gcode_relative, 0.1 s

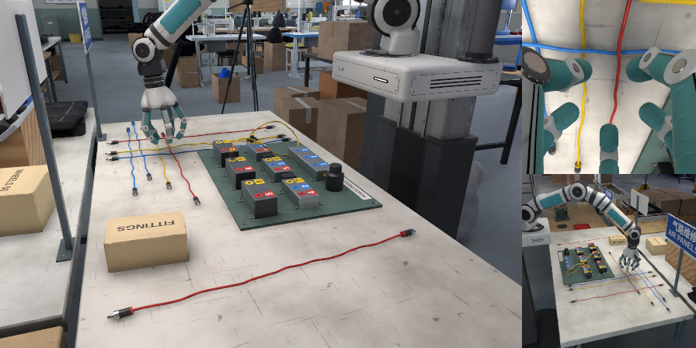R 630 -252 66, -10 10 -99, -67 73 14, 56, tips 0 -36 146, 34 -11 146, 21 29 146, -21 29 147, -34 -11 146. Base. Camera 755 945 437, -31 -87 -39, -94 34 0

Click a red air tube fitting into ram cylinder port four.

G91 G1 X0.1 Y0.0 Z-8.7 A0.0 B0.0 C0.0 S55.9
